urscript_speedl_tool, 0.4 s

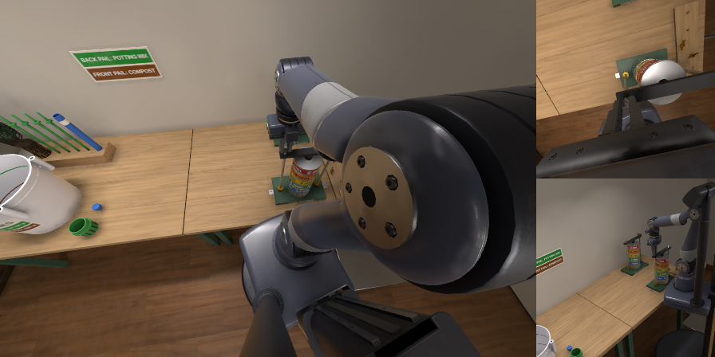R 54 441 358, 0 100 0, 98 0 18, 14. Base. Head -23 61. Camera 1555, 0 87 49, 100 0 0

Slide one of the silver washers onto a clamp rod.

speedl(in_tool([-0.002, 0.000, 0.010, 0.00, 0.00, 0.00]), a=5)
rq_move(234)
set_base([0.000, 0.000, 0.000])
set_head([0.00, 0.00])
